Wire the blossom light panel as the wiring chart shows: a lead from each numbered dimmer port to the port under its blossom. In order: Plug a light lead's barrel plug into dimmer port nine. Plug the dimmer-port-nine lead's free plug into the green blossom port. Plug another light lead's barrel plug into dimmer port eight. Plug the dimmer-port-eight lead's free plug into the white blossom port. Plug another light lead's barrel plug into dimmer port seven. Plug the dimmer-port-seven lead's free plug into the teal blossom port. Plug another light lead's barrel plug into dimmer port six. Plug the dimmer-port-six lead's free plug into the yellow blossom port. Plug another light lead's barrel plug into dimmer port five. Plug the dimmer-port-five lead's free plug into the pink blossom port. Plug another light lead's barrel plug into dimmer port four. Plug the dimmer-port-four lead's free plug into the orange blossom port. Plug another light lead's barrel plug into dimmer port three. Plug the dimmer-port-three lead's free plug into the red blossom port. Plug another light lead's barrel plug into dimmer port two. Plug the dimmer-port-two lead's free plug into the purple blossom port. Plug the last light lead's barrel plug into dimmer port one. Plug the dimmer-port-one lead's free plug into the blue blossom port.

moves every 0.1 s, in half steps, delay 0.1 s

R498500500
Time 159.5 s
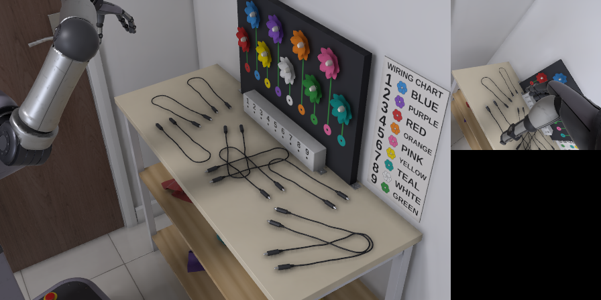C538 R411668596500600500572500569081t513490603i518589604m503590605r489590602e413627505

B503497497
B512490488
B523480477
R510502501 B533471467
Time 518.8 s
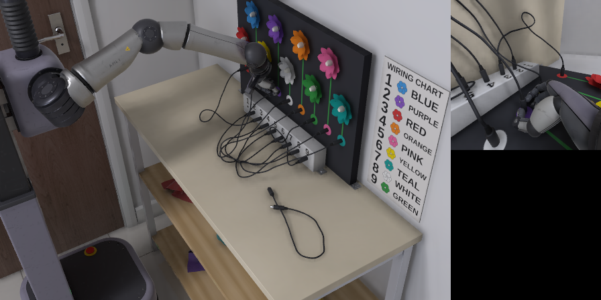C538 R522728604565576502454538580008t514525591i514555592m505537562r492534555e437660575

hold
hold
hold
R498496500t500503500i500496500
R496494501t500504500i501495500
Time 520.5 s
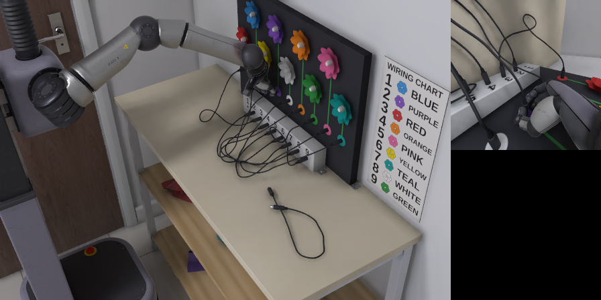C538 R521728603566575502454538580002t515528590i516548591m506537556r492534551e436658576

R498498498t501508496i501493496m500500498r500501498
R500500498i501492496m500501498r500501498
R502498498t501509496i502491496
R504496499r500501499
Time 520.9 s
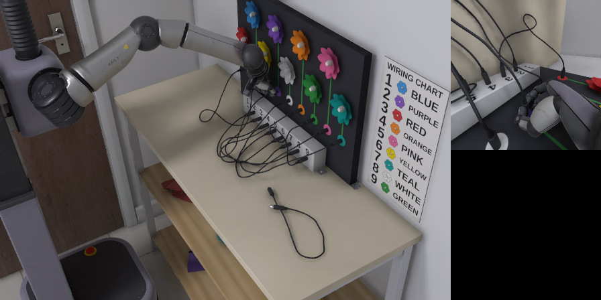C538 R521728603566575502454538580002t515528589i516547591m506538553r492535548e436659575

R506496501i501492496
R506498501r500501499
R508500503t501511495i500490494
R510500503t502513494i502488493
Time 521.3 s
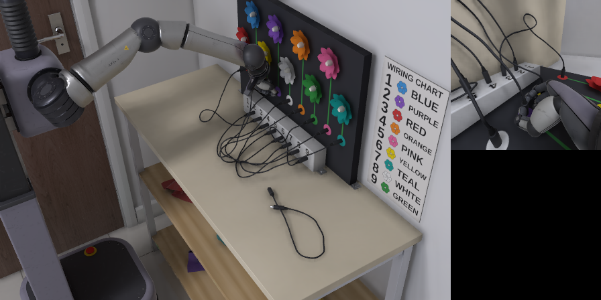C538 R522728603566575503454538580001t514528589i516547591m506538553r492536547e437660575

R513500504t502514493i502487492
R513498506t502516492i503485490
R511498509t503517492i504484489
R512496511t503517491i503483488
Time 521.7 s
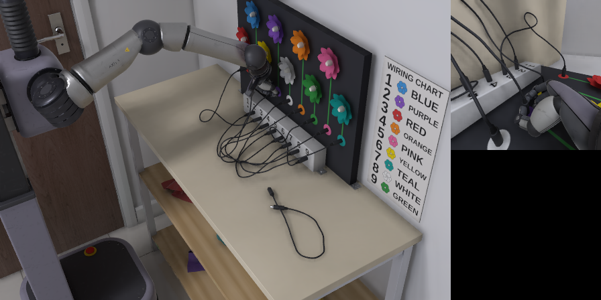C538 R522729603566575502454538580000t515530589i516547591m506538553r492536547e438661575

R514496512
R515494510
hold
R510492503
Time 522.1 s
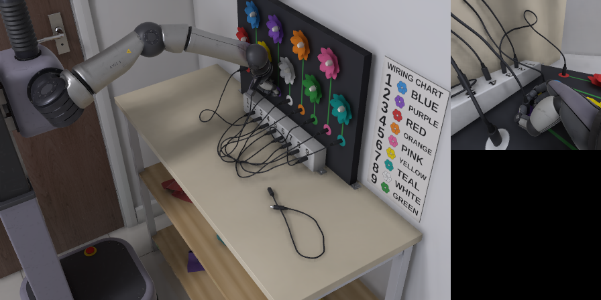C538 R523729604566575503454538580000t516530588i516547591m506538553r492536547e439663574

hold
R510494503
R509494505t501516493
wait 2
R503496506
R497496504
R494496503
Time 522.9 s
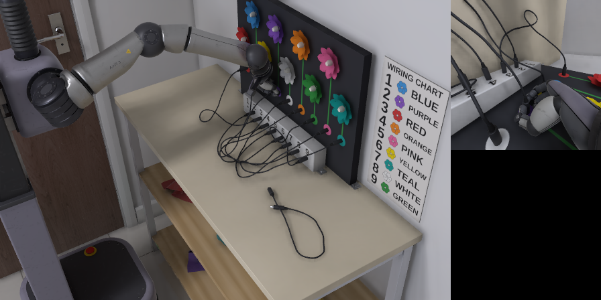C538 R523729604566575502454538580000t515530589i516547591m506538553r492536547e438662575

R492496503
hold
hold
hold
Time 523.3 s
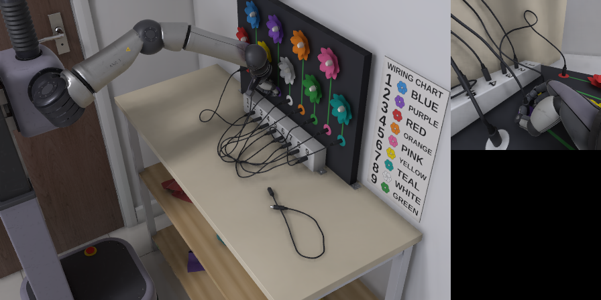C538 R523729604566575502454538580000t515530589i516547591m506538553r492536547e438661575

R496496503
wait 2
Rt501509496i502490495
Rt500500499i500499500
Rt500499500i500501500
Rt500498500i500502499
Rt500497500i500503499
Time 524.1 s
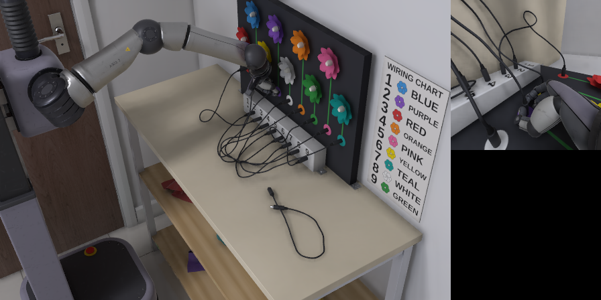C538 R523728604566575503454538580003t514527590i515548592m506538553r492536547e437661575

Rt499493501i499508499m500499502r500499502
Rt499492502i499509500m500499506r500499504
Rt500497500i499506500m500498506r500499504
Rm500500505r500499505
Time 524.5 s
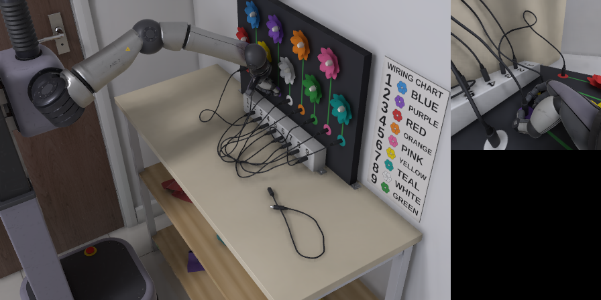C538 R523728604566575502454538580014t514520591i514557591m506536557r492535549e437661575

Rm500500504r500499504
Rt500501500r500499504
hold
R496494501
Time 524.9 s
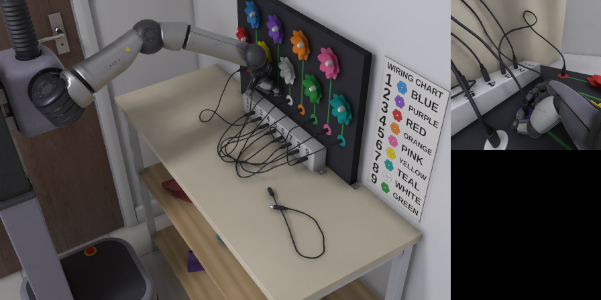C538 R523729604566575502454538580013t514521590i514558591m506536562r492534555e437661575

R494490503m500500501
R488482502
R478474501e484466500
R461468493e470448502
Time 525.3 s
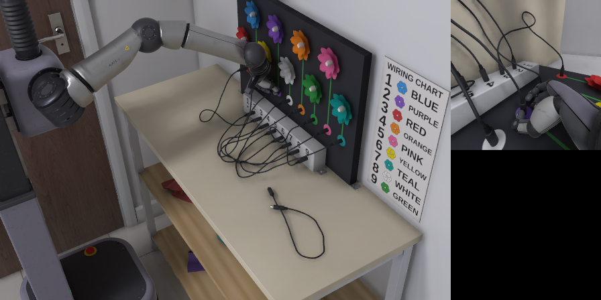C538 R521726604566575502454538580013t514522590i514558591m506536562r492534555e436658575

R441466482e456432506
R423464464e442418502
R406464448e437404482
R399464439e433404469
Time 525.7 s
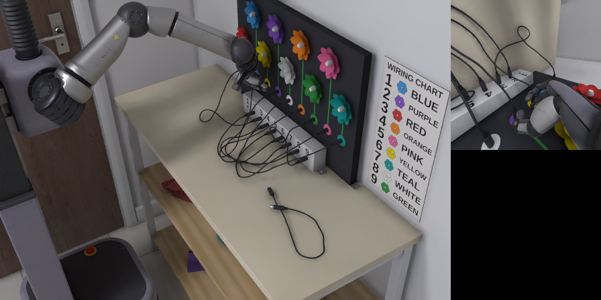C538 R510720599567574502454538580013t514522590i514558591m506536562r492534555e427644575

R398466435
R409470439e441428464
R423474450e452438456
R440480462
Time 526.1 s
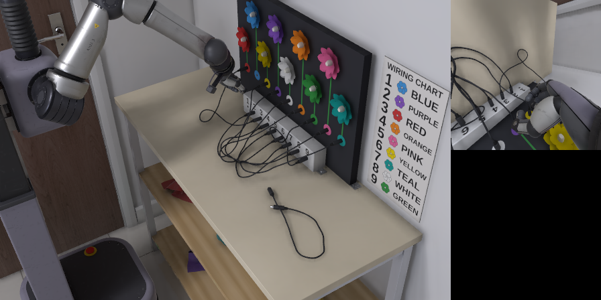C538 R494715588567574503454538580013t514522590i514558591m506536562r492534555e416630568

R456486472
R471490482
hold
R494496497
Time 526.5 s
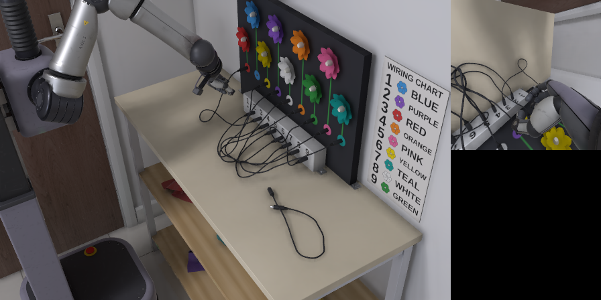C538 R488713584566575503454538580013t514522590i514558591m506536562r492534555e412626565

hold
R498500500
hold
B500497500
B500489500
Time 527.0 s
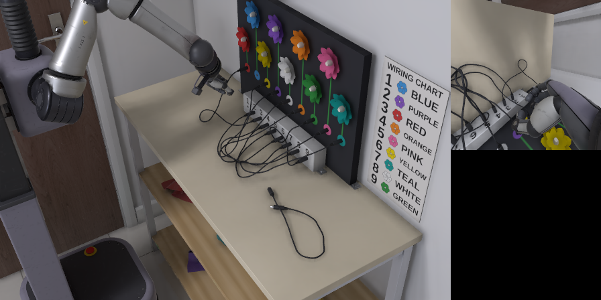C538 R488713584566575502454538580013t514522590i514558591m506536562r492534555e412626565

B500478500
B500466500
B500455500
B500446501
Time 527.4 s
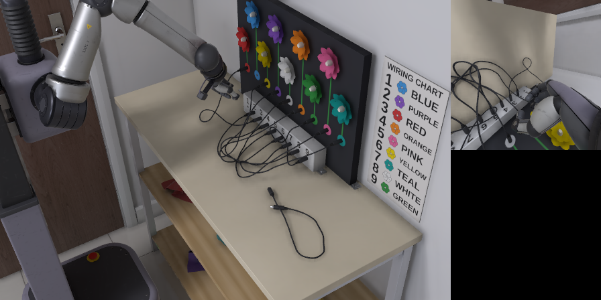C538 R494713573566575502454538580013t514522590i514558591m506536562r492534555e419626553

B500440501
B499436500
B499433500
B500433501
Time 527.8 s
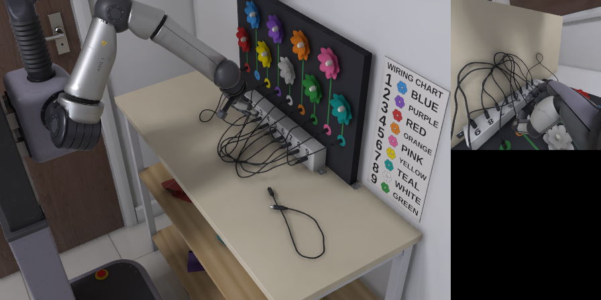C538 R508713549566575502454538580013t514522590i514558591m506536562r492534555e432626530

B500435501
B500440500
B500446500
B500454500
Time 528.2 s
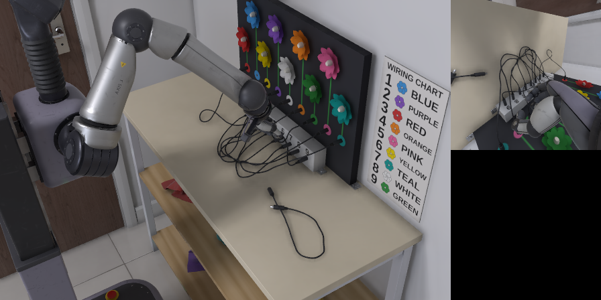C538 R521714526566575503454538580013t514522590i514558591m506536562r492534555e445626508

B499464500
B500476500
B500487500
hold
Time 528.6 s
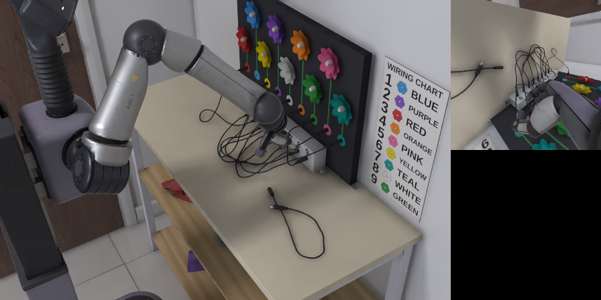C538 R526713516566575503454538580013t514522590i514558591m506536562r492534555e450626498

hold
hold
hold
hold
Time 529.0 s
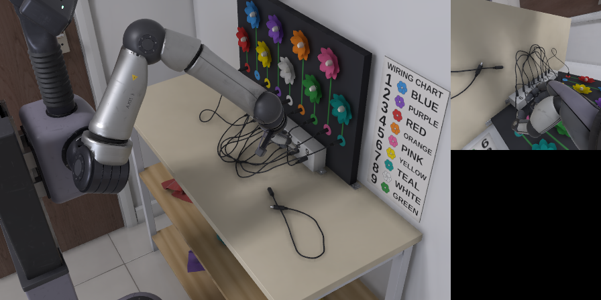C538 R526713517566575503454538580013t514522590i514558591m506536562r492534555e451626498

R496502503502494500500
R493506505504486501500
R491514505509474505500
R489522506511464507500
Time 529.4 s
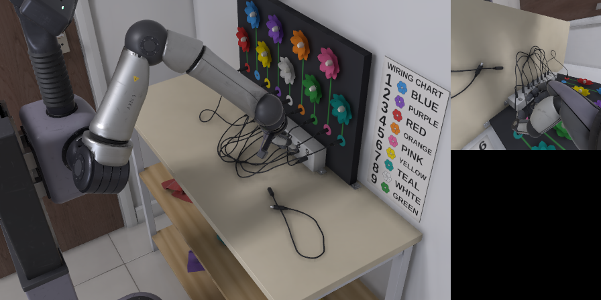C538 R525715518565575509448536577013t514522590i514558591m506536562r492534555e453626495

R487530508513452510500
R483536508516442512500
R481540511518432516500
R481546511517426520500
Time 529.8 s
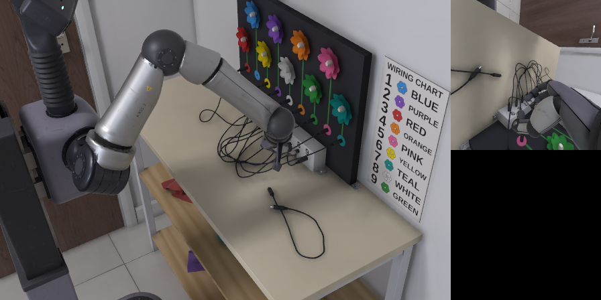C538 R522721520552578536423525559013t514522590i514558591m506536562r492534555e463631489

R480548513515422522500
R480550513513420524500
R480550513510420527500
R480550513508424527500
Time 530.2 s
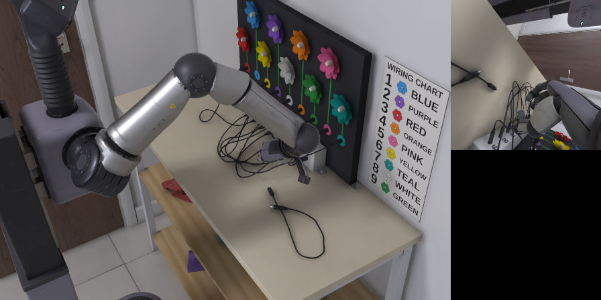C538 R518729523517579559402509517013t514522590i514558591m506536562r492534555e477645488

R482552513503434524500
R483556510503446520500
R489562508502464512500
R492564503501478506500
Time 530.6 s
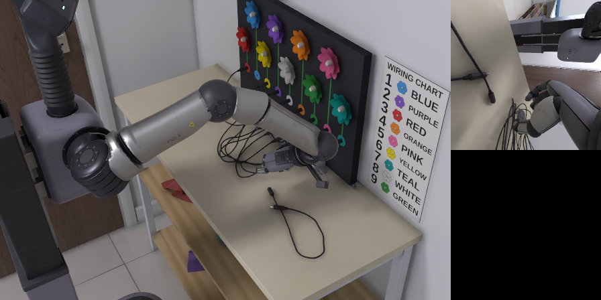C538 R515739524485578561402496482013t514522590i514558591m506536562r492534555e485663492

R494554503
R496540501
R496522501500500500500
R498510500
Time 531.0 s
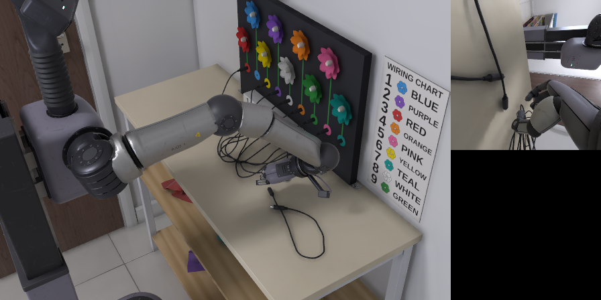C538 R514748524482577561403495478013t514522590i514558591m506536562r492534555e486670493

hold
hold
hold
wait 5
R492508503481500494500
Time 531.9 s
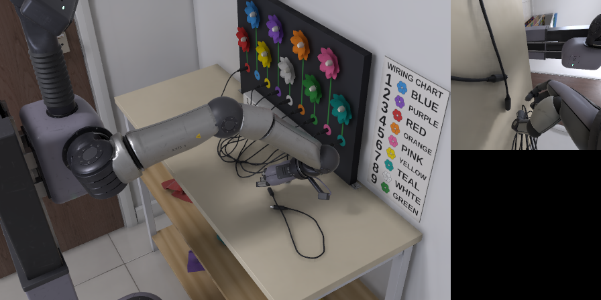C538 R514748524482577561403495478013t514522590i514558591m506536562r492534555e486671493

R490518503467500492500e486494530
R491528505469500492500e490504528
R494532503
R496530501494500499500
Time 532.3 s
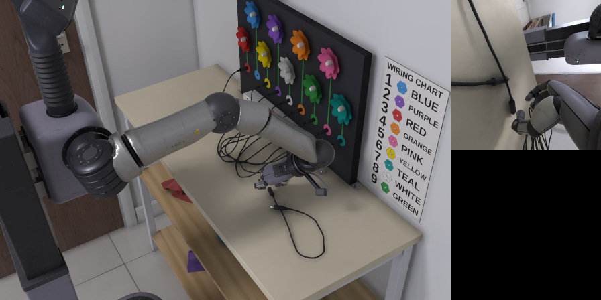C538 R513753525485586548402495479013t514522590i514558591m506536562r492534555e485671497

R498526498
R498518500
R498512500
hold
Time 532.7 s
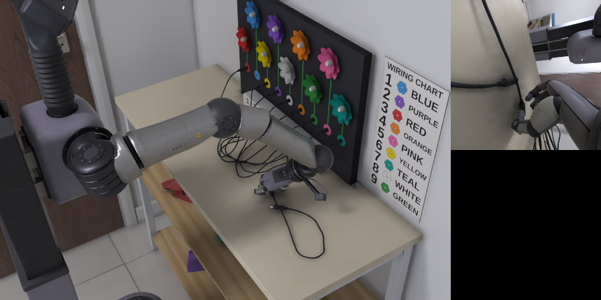C538 R513757524485587547402495479013t514522590i514558591m506536562r492534555e485674498

hold
hold
R498500500502500500500t500504500i500496500
R498502500504500499500
Rt500504500i500496500
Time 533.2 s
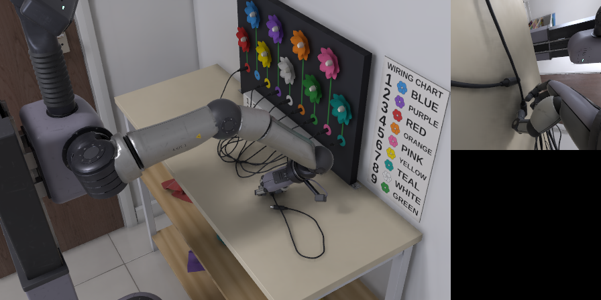C538 R513757524485586548402495479009t514524590i515555591m506536562r492534555e485675497

Ri500496500
Ri500496500
Rt500502500i500496500
Rt500502500i500495500
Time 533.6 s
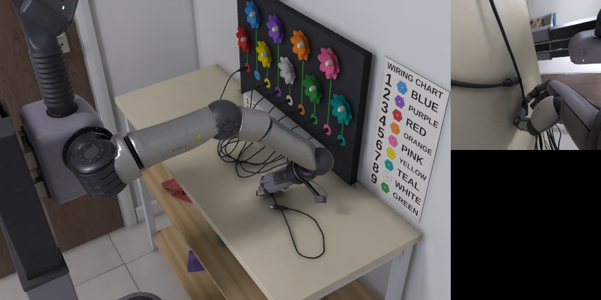C538 R513757524485586549402495479004t514527590i515551591m506536562r492534555e485675497

Rt500503500
Rt500499499i500499499
R496496503t501504497i501496497m500500498r500500499
R496490503t502508495i502492495m500500497r500500497
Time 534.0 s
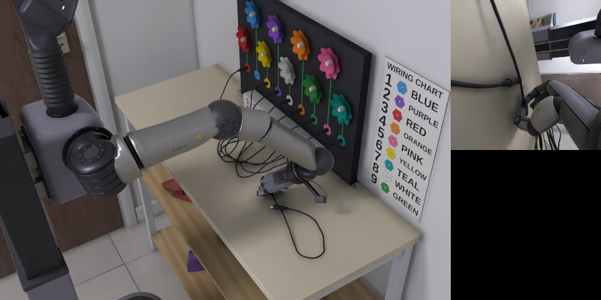C538 R513757524485586549402495479003t514527590i515548591m506536562r492534555e485675497

R498482500t502509496
R498464500t501509497i501491496m500500497
R498448500m500500497r500500498
R498434500502508498500t501509496r500500498
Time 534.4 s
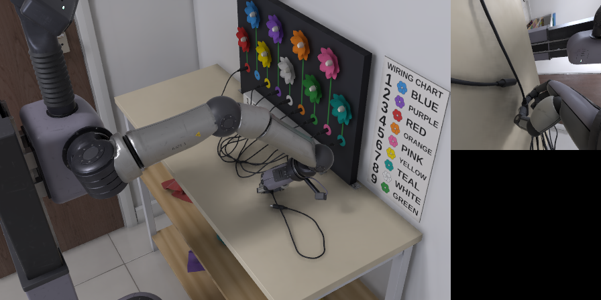C538 R513752525485586549402495479001t515528590i515548591m506536558r492534552e485671497

R498428502503518496500i502491495m500500497r500500498
R500432502505536489500
R501442504506552483500m500500497r500500498
R501450504505564477500e462396469
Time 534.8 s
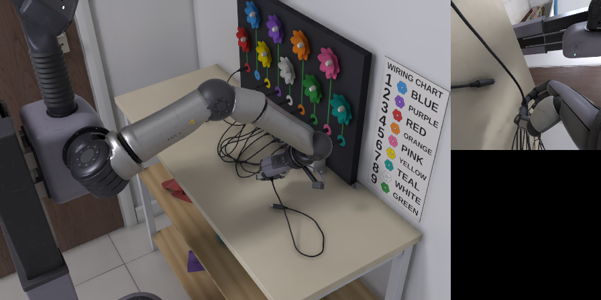C538 R514741525499585552400501497001t515529589i516548591m506536555r492534550e481657495

R501454504505570475500e454398470
R501456504503570473500m500501499r500501498e446406475
R501458504501570474500
R501458506496570472500
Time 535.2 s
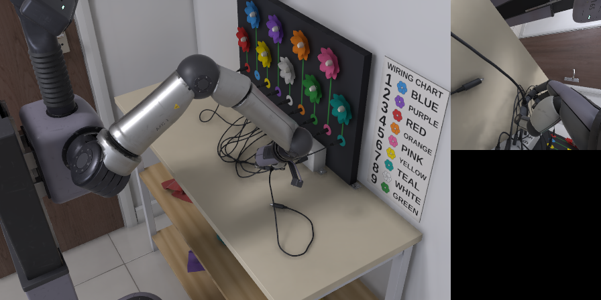C538 R516734526534581547409516538001t515529589i516548591m506537553r492535547e472640491

R501458506493570475500
R501462504491566477500r500501500
R500466502489560479500
R500472502490550483500
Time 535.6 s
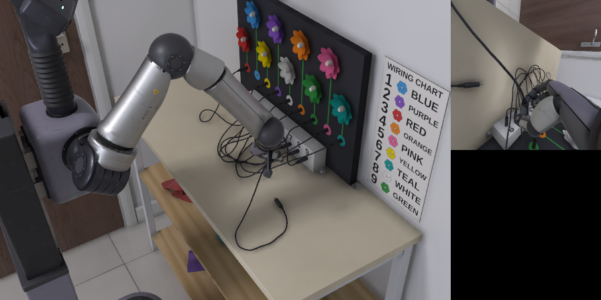C538 R517727526560576524434530569001t515529589i516548591m506537553r492536547e460629492

R502476502490540487500
R500482502493528491500
R500486502495520495500
hold
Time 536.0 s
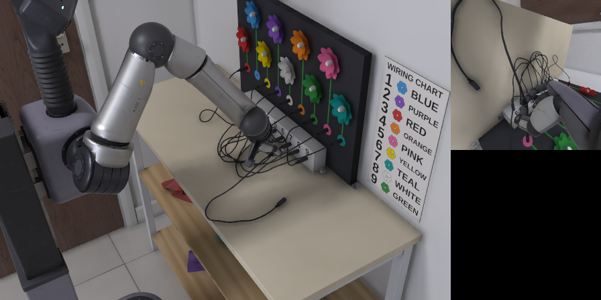C538 R518724525568573507452537579001t515529589i516548591m506537553r492536547e453626495

R500496502
hold
hold
hold
hold
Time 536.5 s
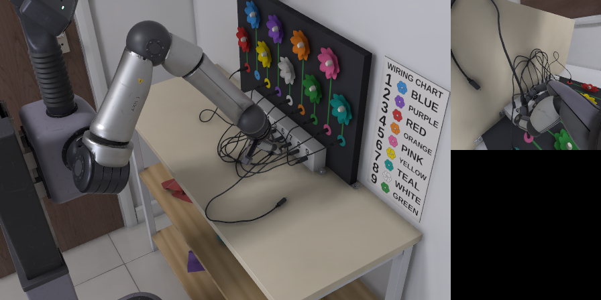C538 R518723525569573506453537580001t515529589i516548591m506537553r492536547e452626496

B500506500
B500517500
Rt501509497i501490494 B500529500
B500540500
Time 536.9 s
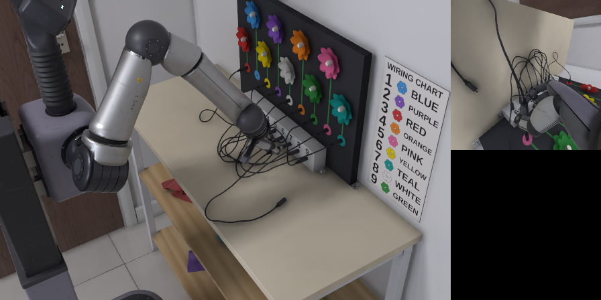C538 R515723530568573506453537580001t515529589i517547591m506537553r492536547e449626501

B500550500
B500557500
Rt502505498i499493496m500501499 B500562500
Rt502502499i498496497 B500566500
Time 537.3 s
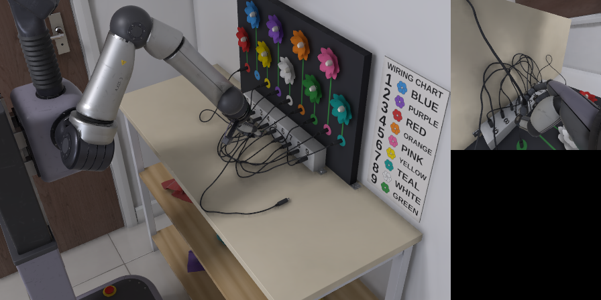C538 R503723551569573506453537580001t514529590i518547591m506538553r492536547e437626522

Rt502503499 B500567500
B500566500
Ri500496498 B500562499
B500556499
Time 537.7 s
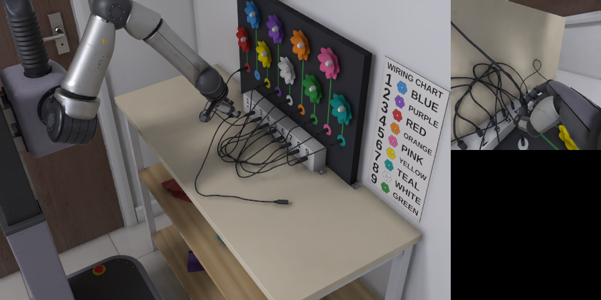C538 R489723575569572506453538580003t515527590i516547591m506538552r492536547e423626546

B500547500
B500538500
B500527500
B500515500
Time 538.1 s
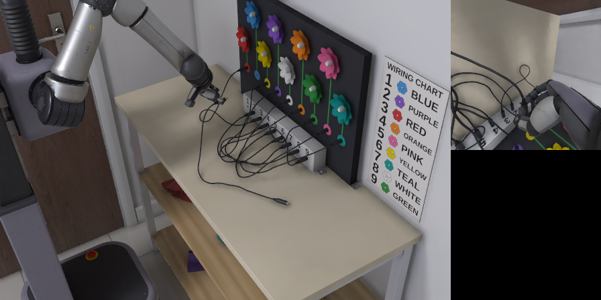C538 R481723590569572506454538580003t516527591i516547591m506538552r492536547e415626560

hold
hold
hold
hold
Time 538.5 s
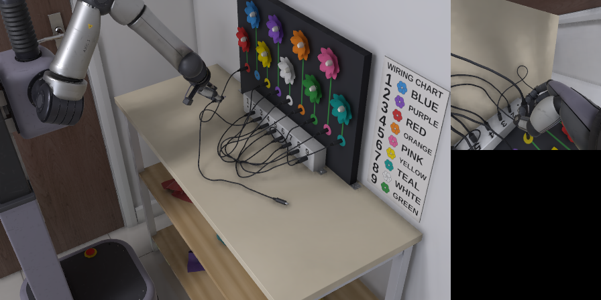C538 R481723590569573506453537580003t516527591i516547591m506538552r492536547e414626561

hold
hold
hold
R496498513
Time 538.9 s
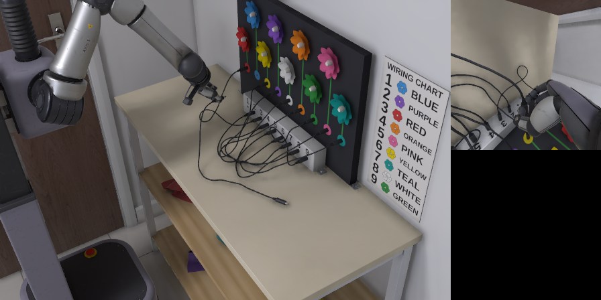C538 R481723591569573506453537580003t516527591i516547591m506538552r492536547e414626561

R490500528
R482502547
R480508561
R485526567e516514512
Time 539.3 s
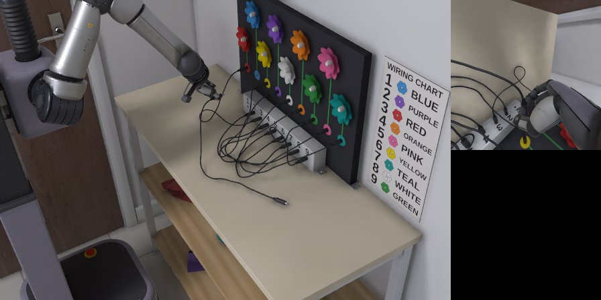C538 R478724597569573506453538580003t516527591i516547591m506538552r492536547e413627565

R493550566502500498500e543528506
R509584555e568552513
R528608545t500505498
R546606542500500500500t500507497i501495497
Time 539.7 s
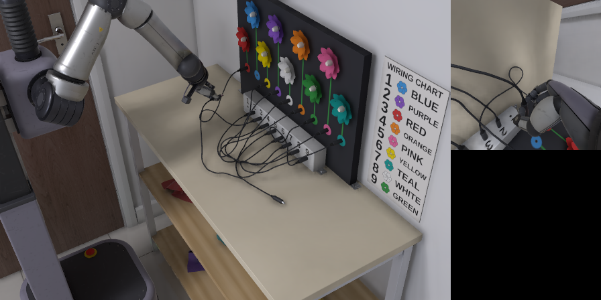C538 R479736607569572506454537580003t515527591i515547591m506538552r492536547e422635568

R560586540t500508497i501494497
R564558540t500509496i501493496
R561538534i502492495
R548522528t501511495i502490495
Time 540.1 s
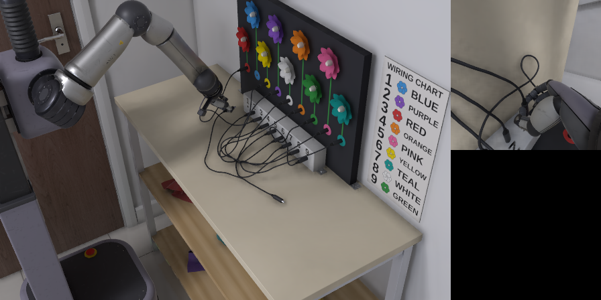C538 R490749614569572506454537580002t515528590i516547591m506538552r492536547e432649573

R533514520
R518506512t501509496i500492496
Rt501505498i499495498r500501499
hold
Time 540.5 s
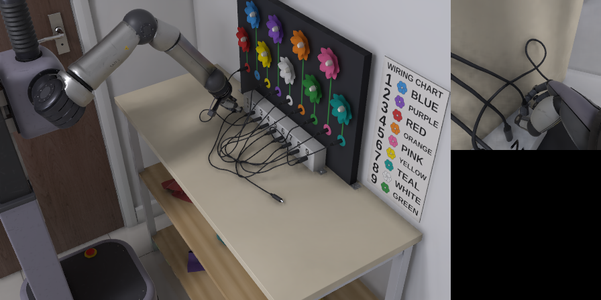C538 R495751617569572506454537580002t514528590i515547592m506538552r492536547e433654575

Ri501494497
hold
R500498500
R504498503499504504500
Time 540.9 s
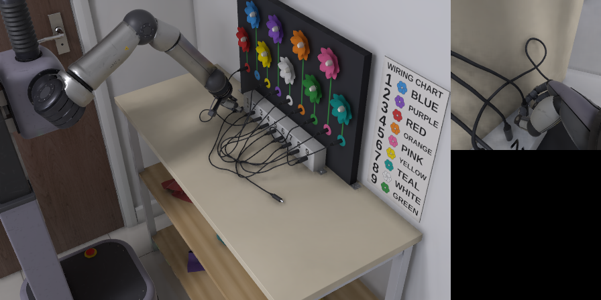C538 R495751617569572506454538580002t514528590i515547592m506538552r492537546e433654575

R509498505495506509500
R509500507493506509500
R507500505
R507498505
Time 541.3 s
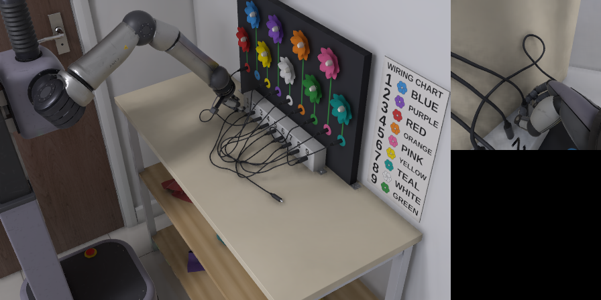C538 R496751618566575502455538581002t514528590i515547592m506538552r492537546e432656579

R504498503
R503498504
R503498504
hold
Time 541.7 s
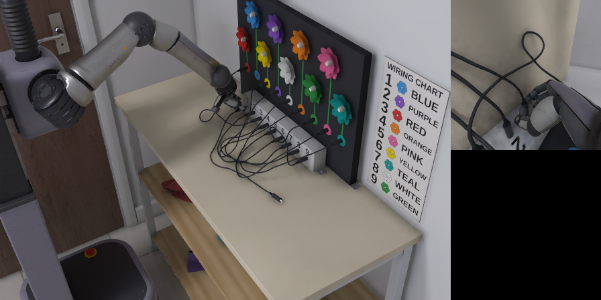C538 R497751618566575502455538581002t515528590i515547592m506538552r492537546e431657579

Rt500507497
Ri501493496
Rt500509496i502492496
Rt501510495i502491495
Rt501513494i502488493m500500501r500499501
